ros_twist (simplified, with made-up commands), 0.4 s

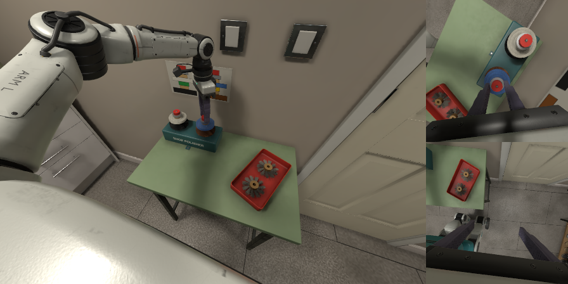R 320 -312 373, 0 0 -100, 0 -100 0, 128. L 595 252 164, 0 0 -100, 73 69 0, 40. Base. Head 22 48. Camera 143 30 547, 62 25 -74, 38 -93 0

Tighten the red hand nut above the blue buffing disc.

right_twist: {linear: {x: 0.000, y: 0.000, z: 0.000}, angular: {x: 0.00, y: 0.00, z: 0.00}}
right_gripper: {position: 0.128}
left_twist: {linear: {x: 0.000, y: 0.000, z: 0.000}, angular: {x: 0.00, y: 0.00, z: 0.00}}
left_gripper: {position: 0.000}
cmd_vel: {linear: {x: 0.000, y: 0.000}, angular: {z: 0.000}}
head: {pan: 0.00, tilt: 0.00}
